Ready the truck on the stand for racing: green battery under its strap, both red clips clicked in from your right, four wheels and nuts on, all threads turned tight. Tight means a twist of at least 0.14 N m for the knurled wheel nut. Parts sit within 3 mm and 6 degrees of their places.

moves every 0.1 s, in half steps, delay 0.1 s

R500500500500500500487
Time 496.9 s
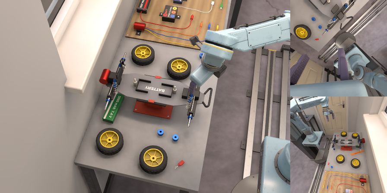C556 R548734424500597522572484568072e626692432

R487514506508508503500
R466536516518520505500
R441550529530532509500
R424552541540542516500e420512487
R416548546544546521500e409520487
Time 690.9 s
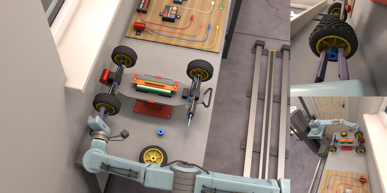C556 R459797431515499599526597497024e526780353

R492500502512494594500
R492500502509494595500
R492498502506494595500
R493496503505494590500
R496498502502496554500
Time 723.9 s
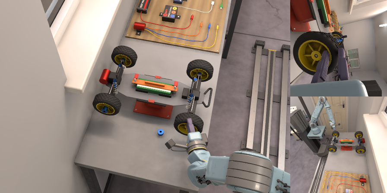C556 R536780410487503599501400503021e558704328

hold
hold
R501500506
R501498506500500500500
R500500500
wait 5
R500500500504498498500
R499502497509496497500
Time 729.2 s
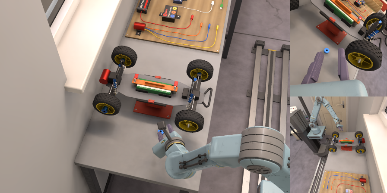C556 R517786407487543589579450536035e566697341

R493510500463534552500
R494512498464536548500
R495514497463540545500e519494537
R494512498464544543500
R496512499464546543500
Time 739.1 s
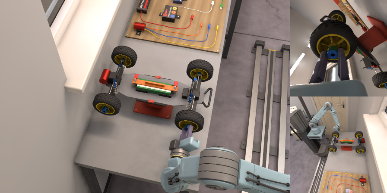C556 R534796410527499596438576517024e543720338

R498508503500500500500
R502510501487500451500
R507508497477500415500
R512504496473500400500
R515504496473500400500e498502484
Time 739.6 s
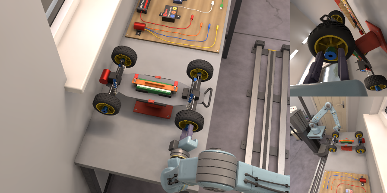C556 R535797410527500596464593510033e542722337

R515500496474500399500e499502487
R512498496474500399500
R512496496474500399500
R512494496474500401500
R511490498473500403500
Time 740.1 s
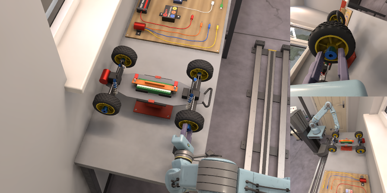C556 R538797409526499596554583486033e542722332

R508488498473500403500
R506488499475500404500
R504488498475500404500
R501488498473500403500e498510448
R499488502474500406500e492528418
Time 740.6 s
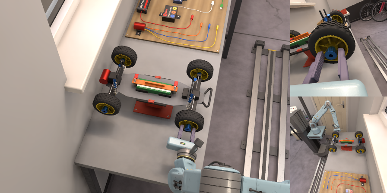C556 R540794409527499596596503473033e543721327

R494488498475500407500e494534422
R493486500475500407500e499518454
R493488503474500409500
R492492502474500409500
R490496501478500421484
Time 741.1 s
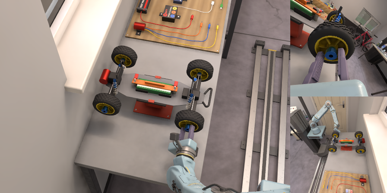C556 R539790409527500596555418484033e542726312

R492500502487500448500
R496504502498500489500
R504504501511500541500
R507506500521500576500
R507508500524500590500
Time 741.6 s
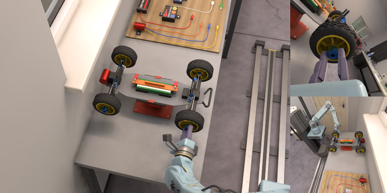C556 R538791409526499596554417485024e542727312

R507510500525500593490
R504510501523500592500
R503510499524500590500
R502512501525500593500
R499512502525500593500
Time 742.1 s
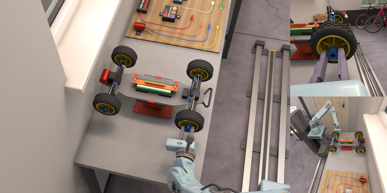C556 R539793409527499596596492474024e541727313

R499512502525500593500
R496512502525500596500
R495510504525500596500
R493510503525500596500
R492508504526500599500
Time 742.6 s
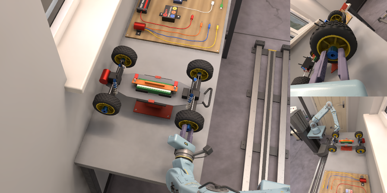C556 R538795409526499596565574483024e540728315

R491506503527500600500e498498518
R489504505526500601500e498498518
R489502505526500599500e498498513
R489500505528500600500
R491498503526500599500
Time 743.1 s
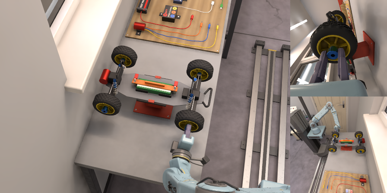C556 R536796410527499596478597507024e539728318

R491496503525500600500
R493498503518500574500
R496500502508500534500
R499502502
hold
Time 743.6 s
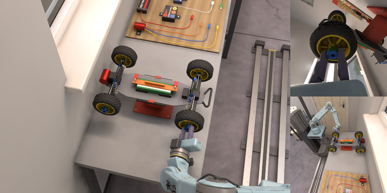C556 R534795410527499596426564521024e540727320

R499502502498498499510
R499504502499498494500
R499504502496500488500
R500504500489500462500
R506506499479500426500
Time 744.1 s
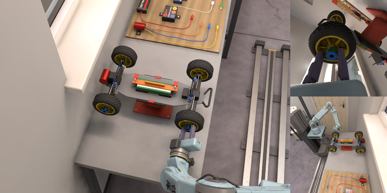C556 R534796411526500596431570519034e539728320

R509508497475500404500
R512506496474500399500
R515502496473500400500
R515498496474500401500
R514496497474500401500
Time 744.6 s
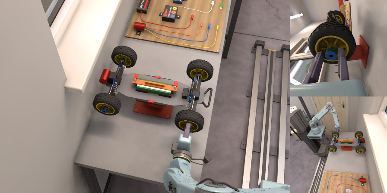C556 R537797410526500596512599497034e539729318

R511494498474500401500
R509492497473500403500
R508490496475500404500
R507490497475500404500
R506488499474500406500
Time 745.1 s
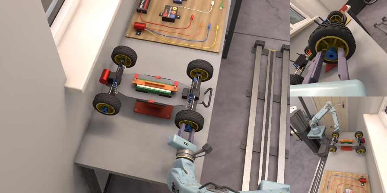C556 R540795409527499596584549477034e540728314

R503486499474500409500
R500486500476500410500
R497488501476500410500
R497488501476500410500
R494488501474500409500
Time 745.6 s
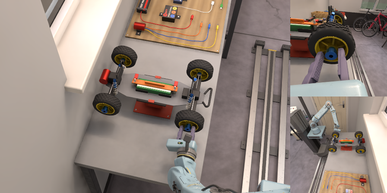C556 R540792409527499596589462475034e542727312

R492490502475500407500
R489492502474500409483
R491496503480500429500
R493502503489500459500
R499506502502500504500
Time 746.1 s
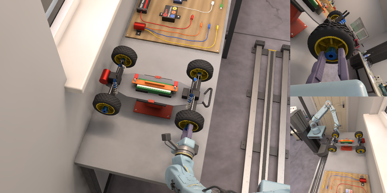C556 R538790409526500596537408489026e542726311

R507502497515500553500
R508504498522500582500
R508506498525500593500
R508508498526500594490e499498512
R506508499526500591500e498500511
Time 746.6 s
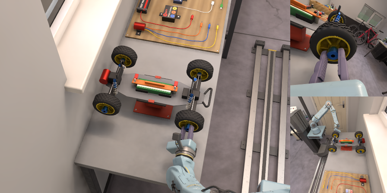C556 R539791409526500597581446478024e542727312

R503510499523500592500
R503510499525500593500
R500510500525500596500
R497510501525500596500
R496510502525500593500
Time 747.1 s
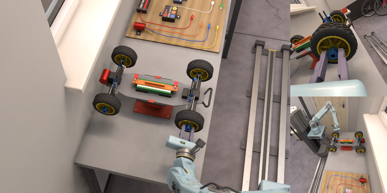C556 R539794409526499597591533476023e541727314

R494508501525500596500
R493508503527500597500
R491506503526500599500
R491504503526500599500
R489502502526500601500
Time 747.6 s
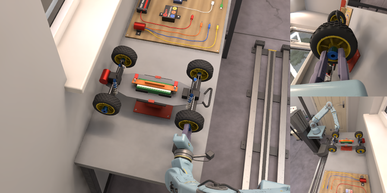C556 R537796410526499596529596493023e540728316

R488498504526500601500
R489496502526500601500
R491494503528500600500
R491492503525500596500
R494494501517500562500
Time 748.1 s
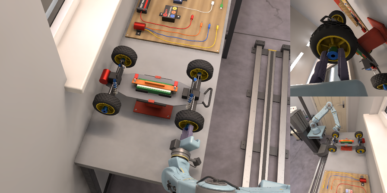C556 R535796410527499596440578517023e539728319

R497496501506500523500
hold
hold
R497502501498500492510
R497506501495500478500
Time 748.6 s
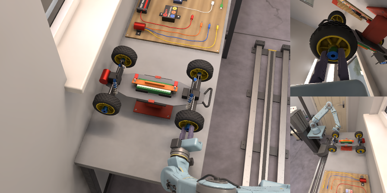C556 R534795411527500596427565521023e540727320

R502508501485500447500
R508508498477500415500
R512506496474498401500
R513504494474498399500
R515502496474500401500
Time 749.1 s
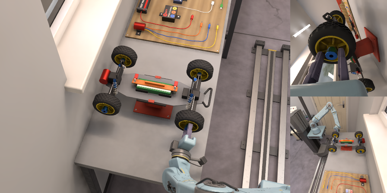C556 R536797410526499597482598506033e539729318

R514500497473502400500
R514496497473500400500
R512492496475500404500
R509490497475500404500
R507490497475500404500
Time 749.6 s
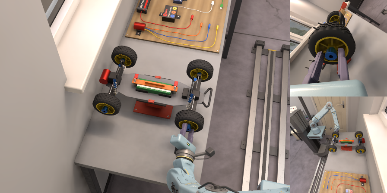C556 R539796409527499596573566480033e540729314

R506488499475500404500
R504488498474500406500
R501488498474500409500
R500486500474500409500
R497486501475500407500
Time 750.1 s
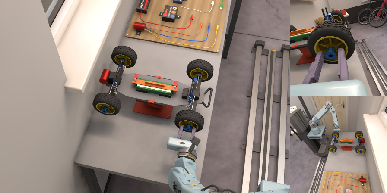C556 R540792409527499596595481474033e541727312

R496488502475500407500
R493490503476500410500
R491490503475500411500
R489492502476500412483
R492498502483500438500
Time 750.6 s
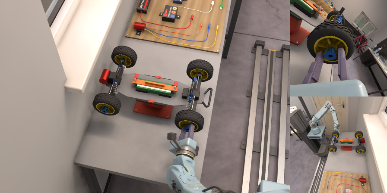C556 R539790409527499596553416485033e542727311

R494504501493500474500
R500506500507500526500
R508502498519500570500e502494508
R508506498524500588500
R508506498526500591500
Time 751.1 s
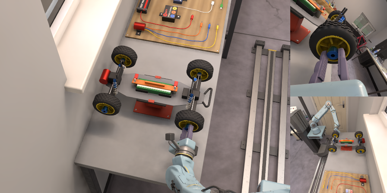C556 R538791409526500596563425482024e542727312

R506508499526500591490
R506508499525500593500
R503508499525500593500
R503508499525500593500
R500508500525500593500
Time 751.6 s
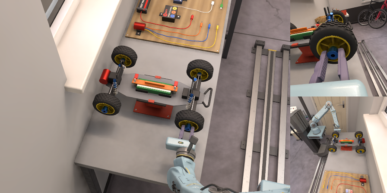C556 R539793409526500597596504474023e541727313

R499508502526502594500
R497508501527502597500
R496506502525500596500
R494506501525500596500
R493504503525502596500
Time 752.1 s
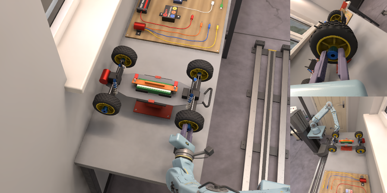C556 R538796410526500597556582485023e540729315

R492502502527502600500
R492500502527500600500e499496516
R492498502527500600500
R492496502526502599500
R493494503526500601500
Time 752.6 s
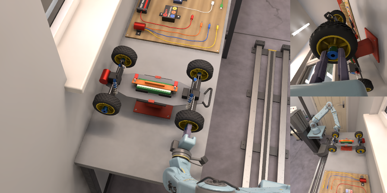C556 R535796410526499597468594509023e539728318

R493494503522500589500
R497496501513500552500
hold
hold
R499504502498500492510
